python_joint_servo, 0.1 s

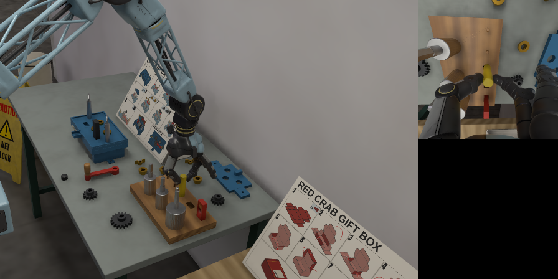R joints -11 51 -1 101 1 27 11, 732 115 99, 4 0 -100, 100 -2 4, 16, tips 0 -21 175, 30 106 171, 0 18 177, -30 100 174. Torso joints 596. Base. Camera 86 -879 973, 51 69 -52, 83 -54 10
arm.servo_j([-0.190, 0.883, -0.022, 1.758, 0.018, 0.466, 0.184])
arm.gripper.move(0.016)
arm.move_thumb(0.000, -0.021, 0.175)
arm.move_index(0.030, 0.106, 0.171)
arm.move_middle(0.000, 0.018, 0.177)
arm.move_ring(-0.030, 0.100, 0.174)
torso.move(0.596)
base.move(0.000, 0.000, 0.000)

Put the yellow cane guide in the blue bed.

arm.servo_j([-0.210, 0.818, -0.027, 1.772, 0.019, 0.519, 0.200])
arm.gripper.move(0.001)
arm.move_thumb(0.000, -0.006, 0.169)
arm.move_index(0.030, 0.103, 0.173)
arm.move_middle(0.000, -0.006, 0.167)
arm.move_ring(-0.030, 0.099, 0.175)
